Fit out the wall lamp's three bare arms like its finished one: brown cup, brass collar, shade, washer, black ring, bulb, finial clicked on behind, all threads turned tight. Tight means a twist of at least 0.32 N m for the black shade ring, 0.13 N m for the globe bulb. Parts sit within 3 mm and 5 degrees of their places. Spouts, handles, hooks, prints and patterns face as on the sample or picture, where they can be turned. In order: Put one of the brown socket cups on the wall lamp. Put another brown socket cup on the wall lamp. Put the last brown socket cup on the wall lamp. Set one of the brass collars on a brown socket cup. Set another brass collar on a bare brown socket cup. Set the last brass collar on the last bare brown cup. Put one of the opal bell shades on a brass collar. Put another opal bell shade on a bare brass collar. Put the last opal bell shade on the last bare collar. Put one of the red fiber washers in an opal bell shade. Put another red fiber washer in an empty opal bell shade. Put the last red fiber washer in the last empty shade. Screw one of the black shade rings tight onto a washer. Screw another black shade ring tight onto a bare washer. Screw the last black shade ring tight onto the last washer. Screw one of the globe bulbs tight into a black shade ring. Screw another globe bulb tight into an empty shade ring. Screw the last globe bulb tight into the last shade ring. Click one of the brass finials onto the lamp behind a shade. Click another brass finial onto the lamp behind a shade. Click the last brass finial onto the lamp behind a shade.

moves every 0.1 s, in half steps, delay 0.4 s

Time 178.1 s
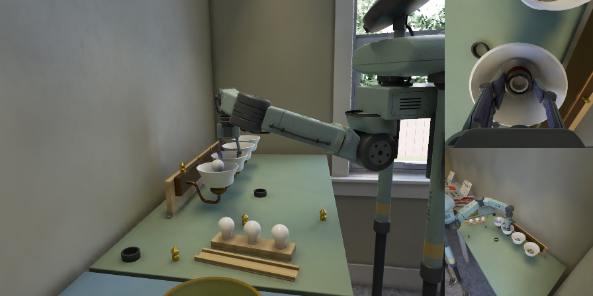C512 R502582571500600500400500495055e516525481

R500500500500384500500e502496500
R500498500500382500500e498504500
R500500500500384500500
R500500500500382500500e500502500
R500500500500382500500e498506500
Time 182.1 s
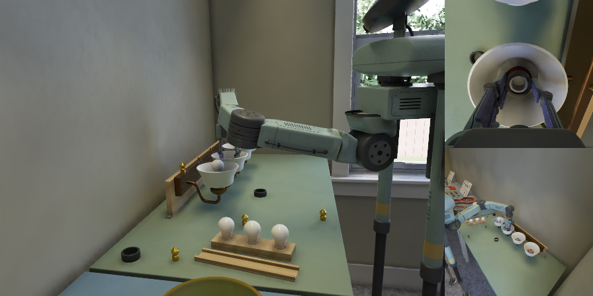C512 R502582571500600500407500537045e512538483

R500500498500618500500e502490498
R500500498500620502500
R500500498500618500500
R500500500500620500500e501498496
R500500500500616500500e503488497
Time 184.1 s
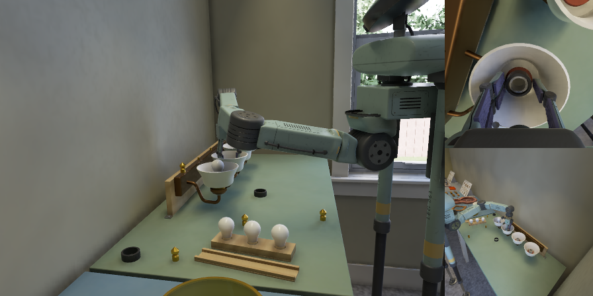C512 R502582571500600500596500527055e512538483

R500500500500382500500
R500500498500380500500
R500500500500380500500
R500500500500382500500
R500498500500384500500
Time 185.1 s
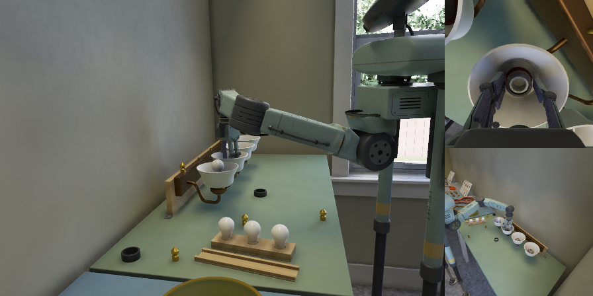C512 R502582571500600500438500579055e515527482

R500500500500380500500e500498500
R498500500500382500500e498506500
R500500500500382500500
R500502500500382500500e500502500
R500500500500380500500e500502502
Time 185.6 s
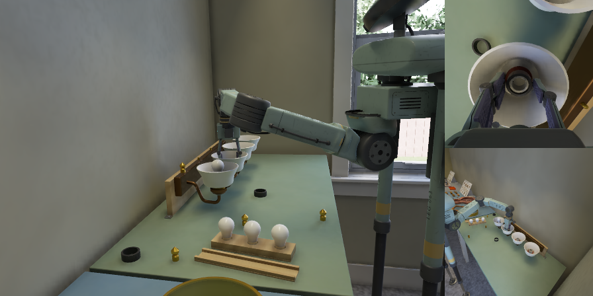C512 R502582571500600500401500486055e516526482

R500500500500382500500
R500500500500380500500e498504500
R502498500500382500500e498506500
R500500500500380500500
R498500500500380500500e500500500
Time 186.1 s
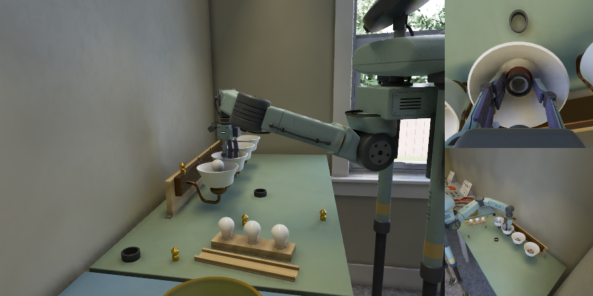C512 R502583571500600500461500408055e516526482

R500500500500382500500
R500502500500380498500e502494500
R500500500500388500500
R502498500500426500500
hold
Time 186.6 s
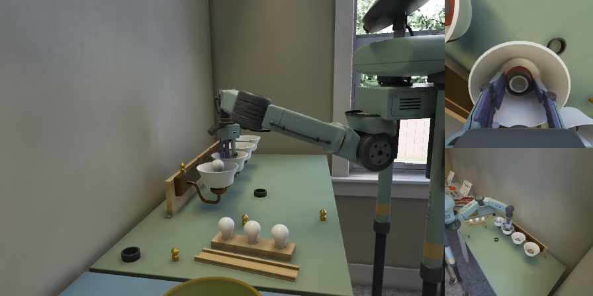C512 R502582571500600500560500420055e516525482

hold
R500500500500500500486
R500500500
hold
hold
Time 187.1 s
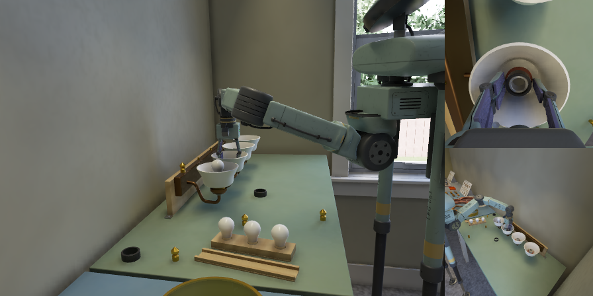C512 R502582571500600500598500482055e517522482

hold
hold
R500500500500508500500
R500502500500546500500
R500502500500590500500
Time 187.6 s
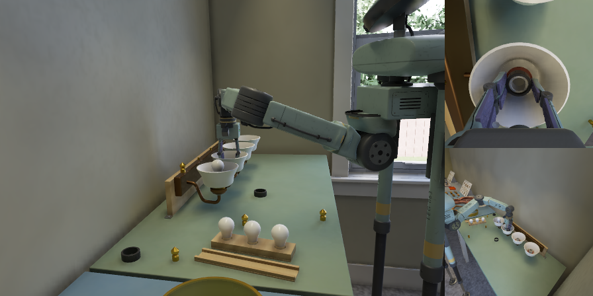C512 R502582571500600500598500482046e517522482

R500502500500614500500
R500502500500620500500
R500502500500618500500
R500502500500618500500
R500502500500618500500e489534502
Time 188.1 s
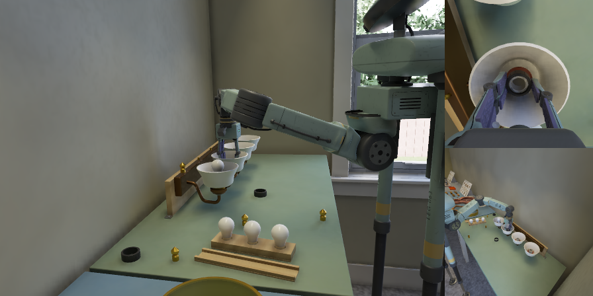C512 R502582571500600500589500454046e517524482

R500502500500620500500
R500502500500618500500
R500502500500618500500
R500502500500618500500
R500502500500620500500
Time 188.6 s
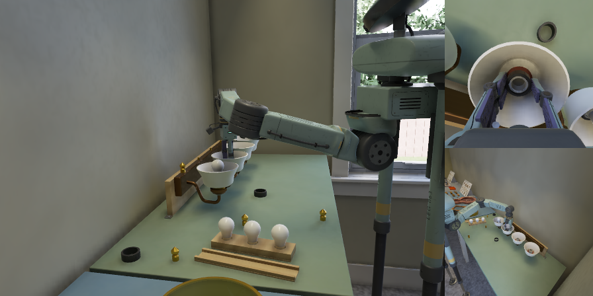C512 R502582571500600500504500400046e514531482

R502502500500620500500e498508500
R500502500500620500500e502492500
R500502500500618500500
R500502498500618500500
R500502498500616500500e500500502
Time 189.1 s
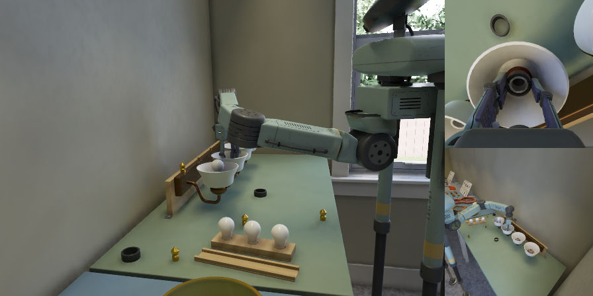C512 R502583571500600500416500446046e513537482

R500502498500618500500e502490500
R500502498500620500500
R500502498500618500500
R500502498500616500500e500500502
R500502498500620500500e502490498
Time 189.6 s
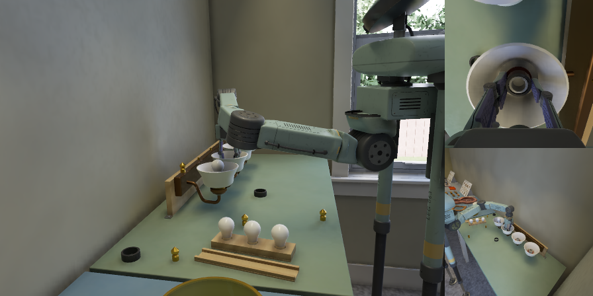C512 R502583571500600500411500545045e512538483

R500502498500618500500
R500502498500620500500
R500502498500620500500e498510502
R500502498500616500500e502488498
R500502498500618500500
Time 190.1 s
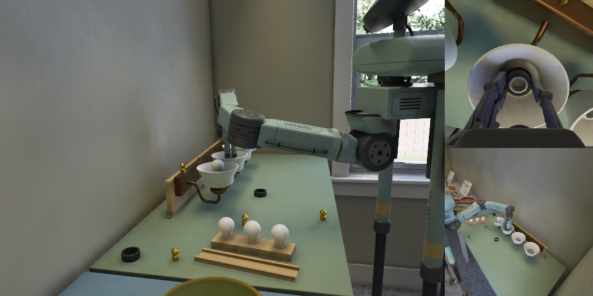C512 R502583571500600500495500600045e513537483

R498502498500610500500
R498502498500572500500
R498500500500530500500
hold
hold
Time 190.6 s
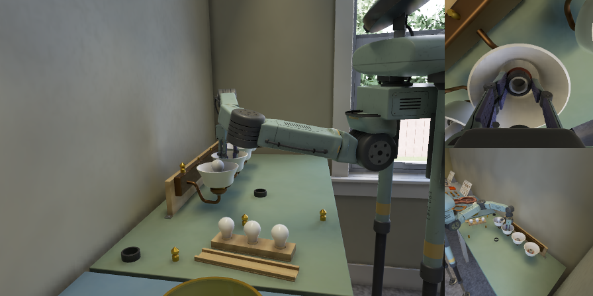C512 R502583571500600500584500554045e513537483

R498500500500500500510
R498500500500500500509
hold
hold
R502500500500492500500
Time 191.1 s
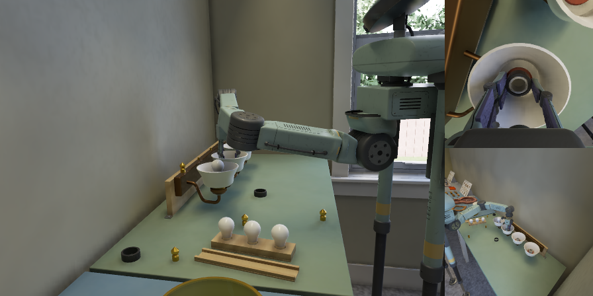C512 R502583571500600500597500525045e512539483

R502500500500452500500
R500500500500410500500
R500500500500386500500
R500500500500384500500
R500500500500382500500
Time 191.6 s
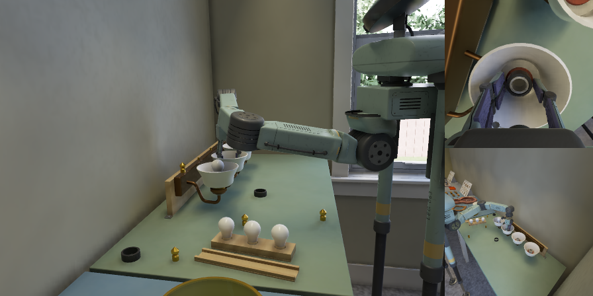C512 R502583571500600500596500526055e512539483

R500500500500380500500
R500500500500382500500
R500500500502382500500
R500500500500380500500
R500500500500380500500
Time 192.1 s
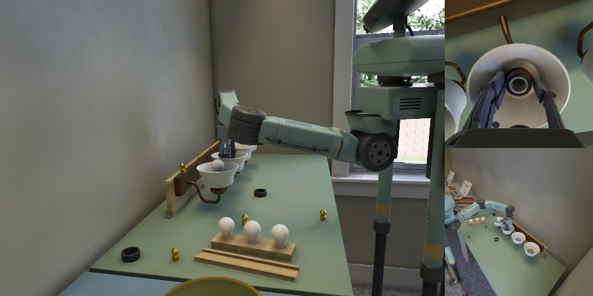C512 R502583571500600500538500593055e513534482

R500500500500380500500
R500500500500384500500e502494498
R500500500500382500500
R500500500500384500500e498504500
R500498500500380500500e498504498
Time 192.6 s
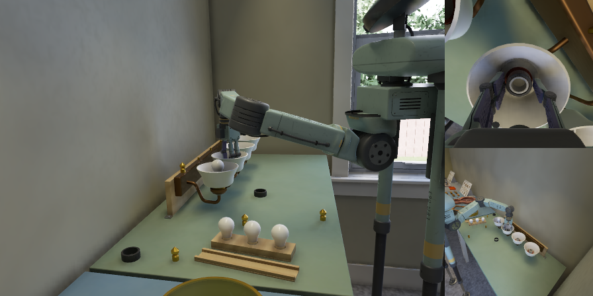C512 R502583571500600500438500578055e515527482

R500500500500382500500
R498500500500382500500e502496498
R500500500500382500500e500500498
R500500500500382500500
R500500500500384500500e498504500
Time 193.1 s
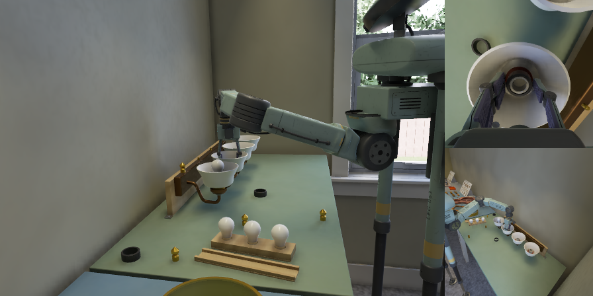C512 R502583571500600500401500486055e516526482

R500500500500380500500e498506500
R500502500500382500500e500500500
R498500500500380500500e500500500
R502498500500384500500e500500500
R500500500500384500500e498504500
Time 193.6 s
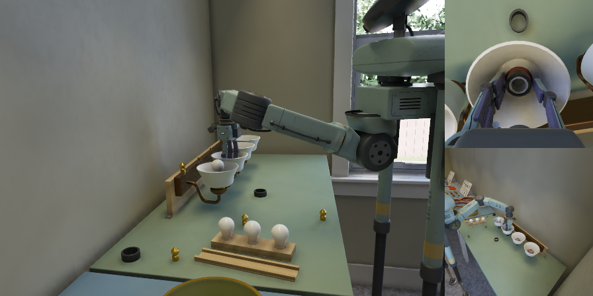C512 R502583571500600500462500408055e516525482

R500500500500382500500e498504500
R500500500500382500500
R500502500500388500500
R500500500500428500500
R500498500500472500500
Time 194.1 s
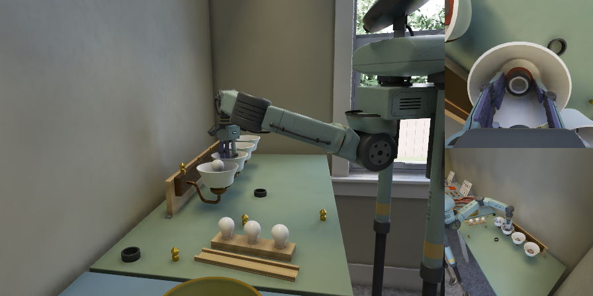C512 R502583571500600500561500421055e516526482

hold
R500500500500500500486
hold
hold
hold
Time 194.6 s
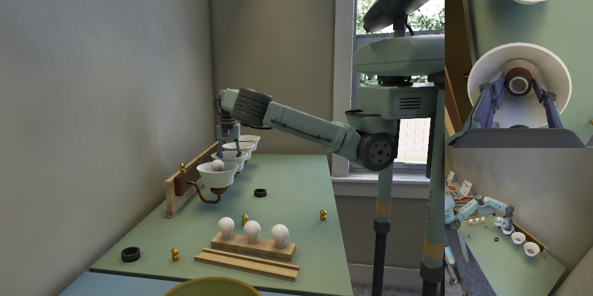C512 R502583571500600500598500482055e517522482

hold
hold
R500500500500508500500
R500500500500546500500
R500500500500590500500
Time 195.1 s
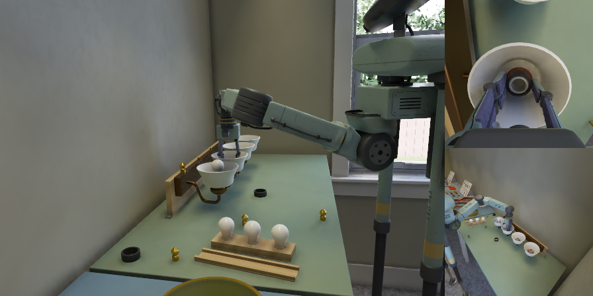C512 R502583571500600500598500483046e517522482

R500500500500614500500e488534499
R500500500500620500500
R500500500500618500500
R500500500500616500500
R500500500500616500500
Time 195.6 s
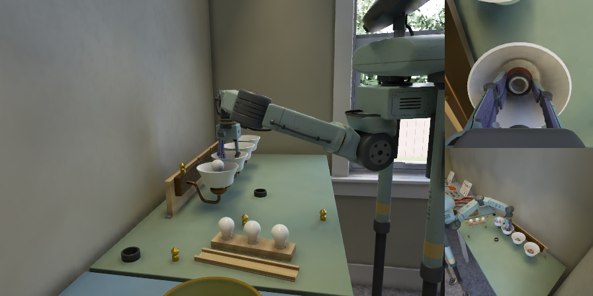C512 R502583571500600500589500454046e516524482

R500500500500620500500
R500500500500618500500
R500500500500616500500e493528505
R500500500500618500500
R500500500500618500500
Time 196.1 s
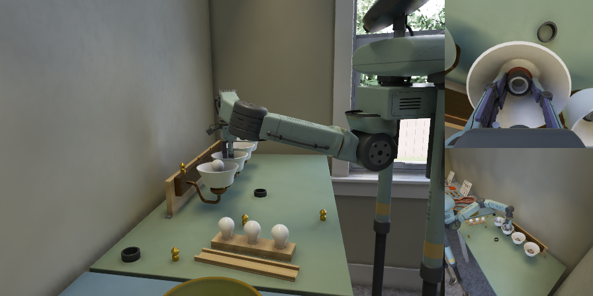C512 R502583571500600500504500400046e514532482

R500500500500620500500e500500502
R500500500500620500500e502490498
R500502500500620500500
R500502500500618500500
R500502498500620500500
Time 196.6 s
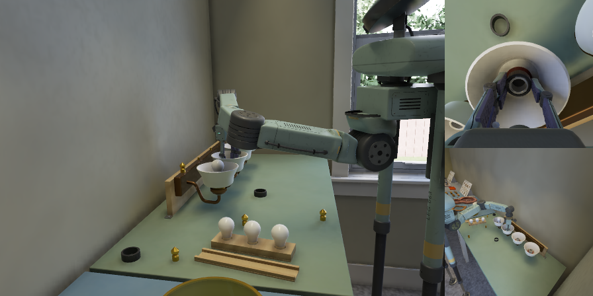C512 R502583571500600500416500445046e512538482

R500500498500620500500e502488498
R500500498500618500500
R500500498500618500500
R500500498500616500500e498510500
R500500498500618500500e503488497
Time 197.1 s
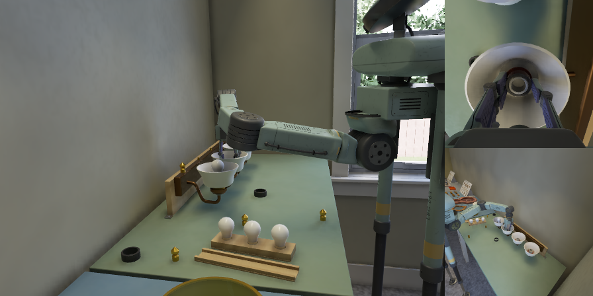C512 R502583571500600500411500546046e512539483

R500500498500624500500
R498502498500624500505
R496502499500626500504
R500502498500626500500
R498502502502624500500
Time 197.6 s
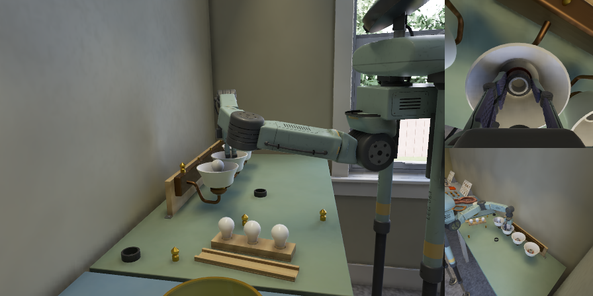C512 R502583571500600500493500600046e512538483

R498502502500618500500
R498502500500580500500
R498500502502536500500
R500500500
hold
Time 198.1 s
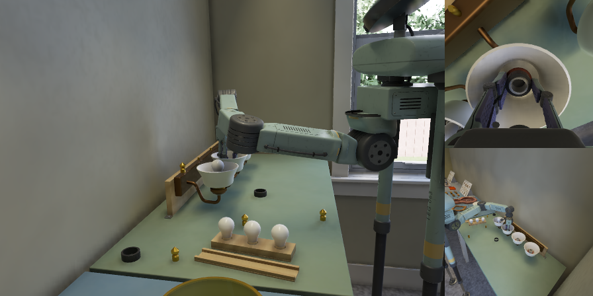C512 R502584571500600500582500557046e512541483

R500502500500502500510
R500502500500502500509
hold
hold
R500498500500494500500
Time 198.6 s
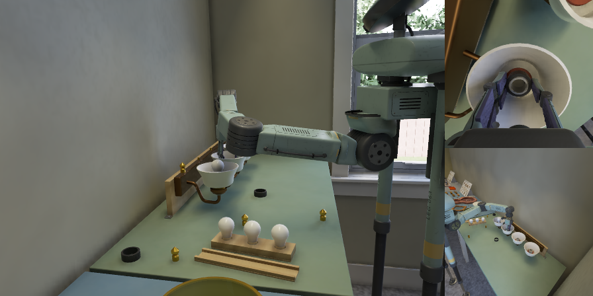C512 R502584571500600500597500526046e511543483

R500498500500456500500
R500500500500416500500e504476499
R500500500500392500500e510452492
R500500500500388500500
R500498500500386500500
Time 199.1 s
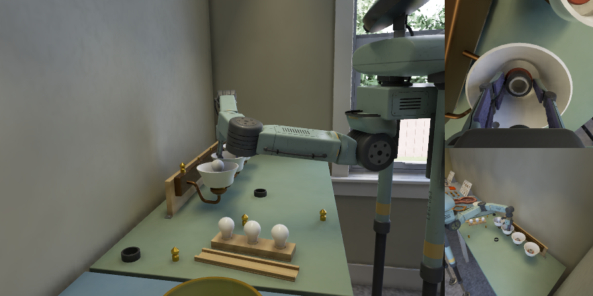C512 R502584571500600500596500527055e511543483

R500500500500386500500
R498500500500386500500
R500500500500388500500e504486499
R500500500500388500500
R500500500500386500500
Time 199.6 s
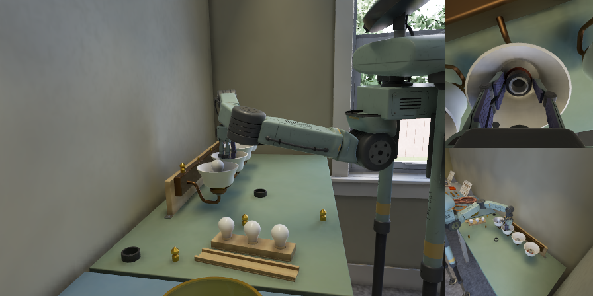C512 R502584571500600500542500591055e513534482

R500500500500386500500
R500500500500388500500
R500500500500386500500
R500500500500386500500e505486497
R500500500502388500500e497508497
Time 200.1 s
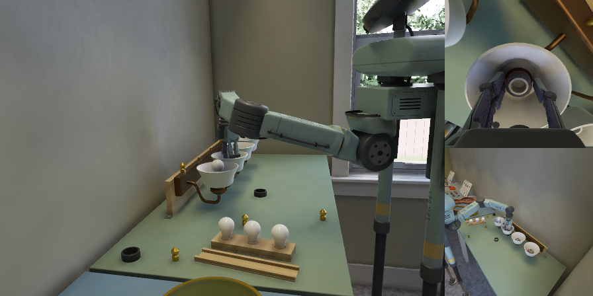C512 R502584571500600500446500584055e515529482

R500500500500396500500e495516497
R500500498500432500500
R500500500
hold
R500500500500500500484
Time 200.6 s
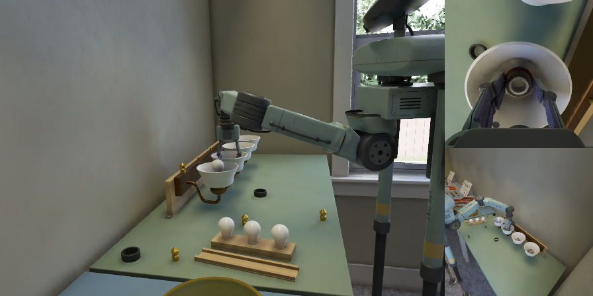C512 R502584571500600500400500500055e516525482

R500500500
hold
hold
hold
hold
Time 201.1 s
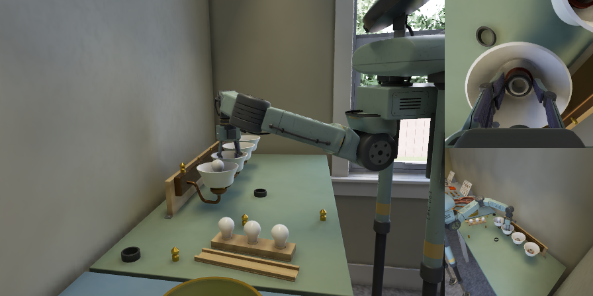C512 R502584571500600500405500470054e516526482

R500500500500508500492
R500500500500546500500
R500500500500590500500
R500500500500616500500
R500500498500624500500
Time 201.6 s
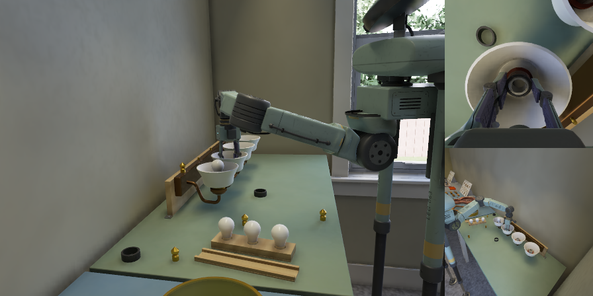C512 R502584571500600500405500469045e516526482

R499502496498624500500
R500502500500624500500
R500502498498622502500
R497502497500616502500
R500502498500580500500
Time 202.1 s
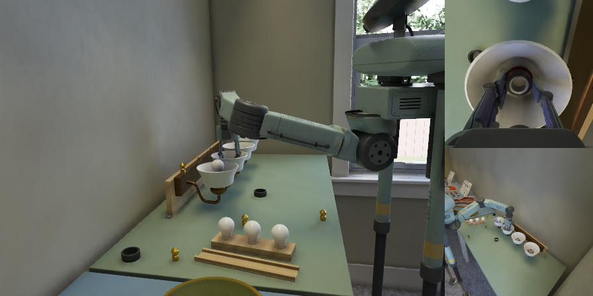C512 R502584571500600500406500535046e514531482

R498502498500538502500
hold
hold
R496502499500510500510
hold
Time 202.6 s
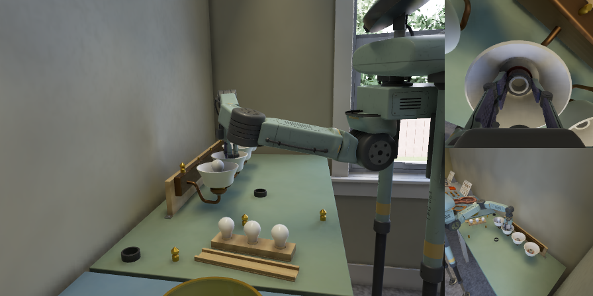C512 R503584571500600501468500595046e513536482

hold
hold
R502500500500502502500
hold
hold
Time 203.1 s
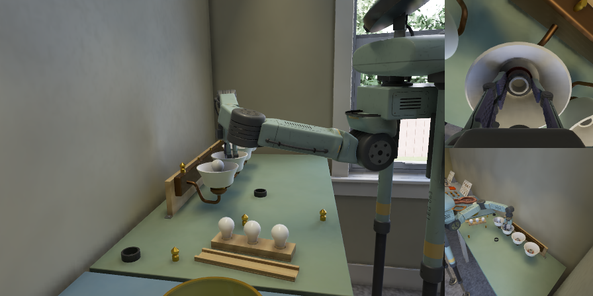C512 R502584571501600500472500596049e513537482

hold
R500486500
R498466498
R497438493500498500500
R493416486500494500500
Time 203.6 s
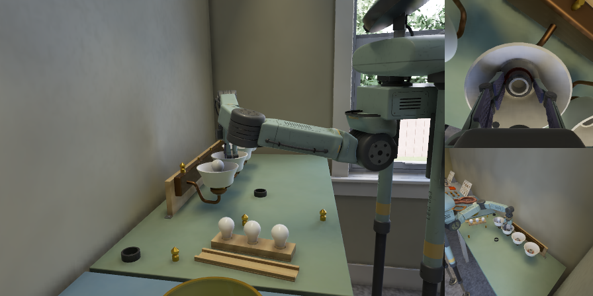C512 R502584571500600500474500597056e513536482

R484400470500490500500
R473404453500484500504
R462420432500476500500
R453442418498470500500
R447470406498468500500
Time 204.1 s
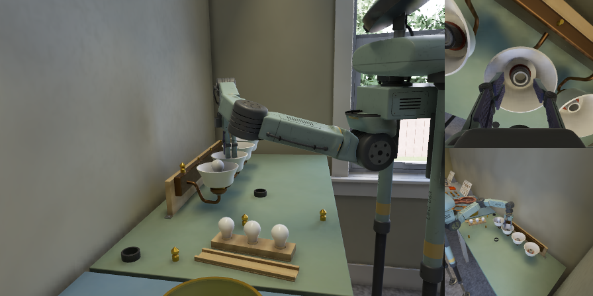C512 R501570569500600500471499596056e514531482

R442490401500466500500
R442508401500464500500
R442518401500464500500
R444526400498464500500
R444530402498466500500
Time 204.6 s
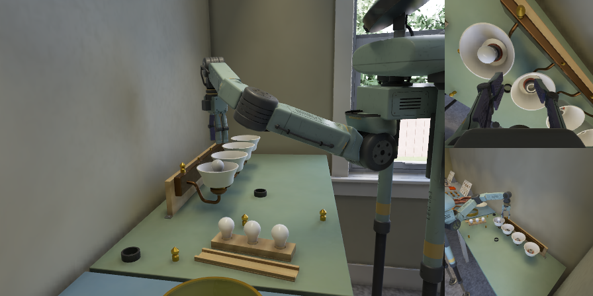C512 R490555549500600500450500587060e519523471

R444528402500466500500
R444528402500466500500
R444528402498466500500
R444530402498464500500
R442528401500464502500
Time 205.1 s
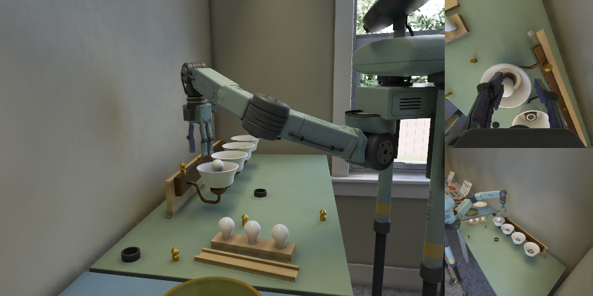C512 R475560524500600500426500567060e523526454

R442528399500464502500
R445528404500466502500
R444530402498466500500
R445532404500466500500
R444534402500466502500
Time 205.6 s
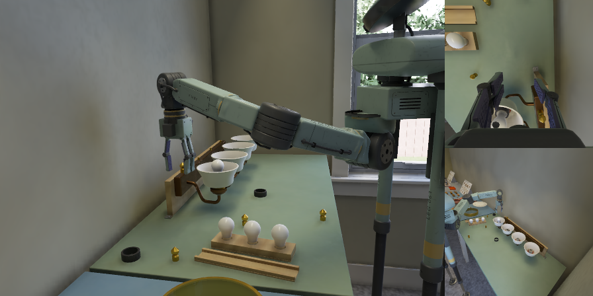C512 R461567499500600501409500540060e527530443

R445540404500466502500
R446546408498468502500
R449558415498468502500
R452568420500472502500
R462578438500478502500
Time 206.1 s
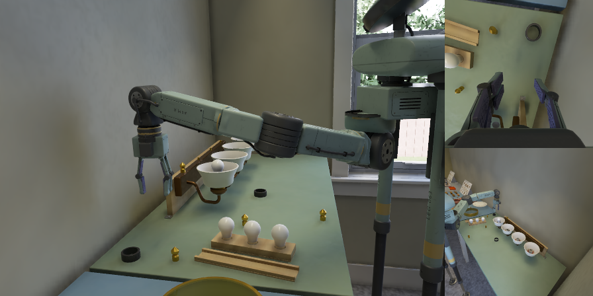C512 R447575473500600501401500511060e528534439

R473582455500484502500
R483568476498490500500
R492542492
R498520502
hold
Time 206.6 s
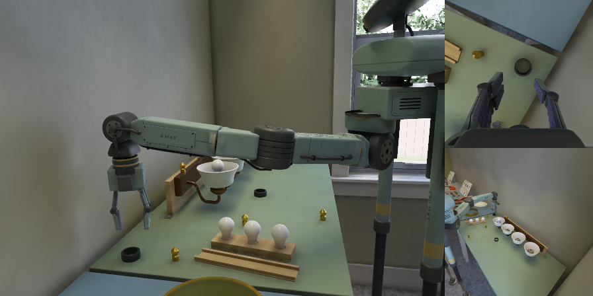C512 R436592454500600501401500486060e525542441

R500502500500500502500
hold
hold
hold
hold
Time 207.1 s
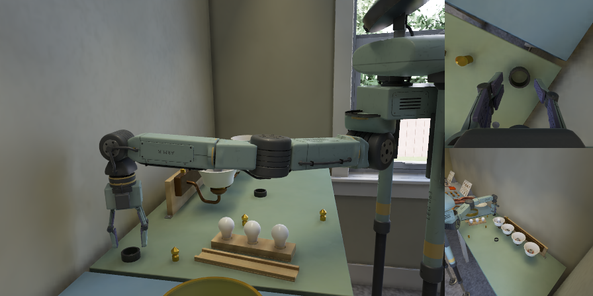C512 R434600451500600500401500484060e523547442

R500506500
R500516500
R498528500
R498534502
R500530502
R500522500
hold
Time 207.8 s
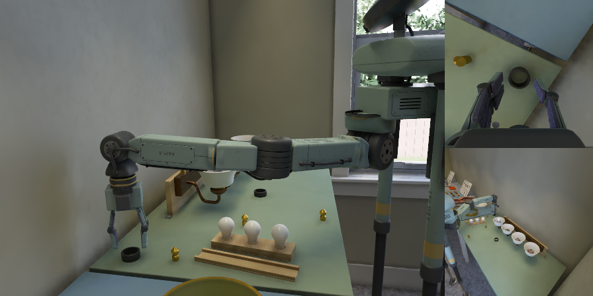C512 R434601451500600500401500483060e524548441

R500504500
hold
R500500500500500500481
R500500500
hold
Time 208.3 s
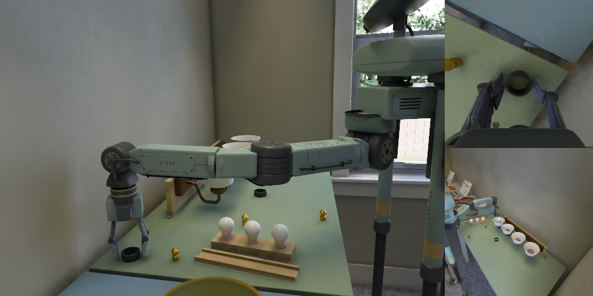C512 R434608451500600500401500483060e524551441

hold
hold
hold
hold
hold
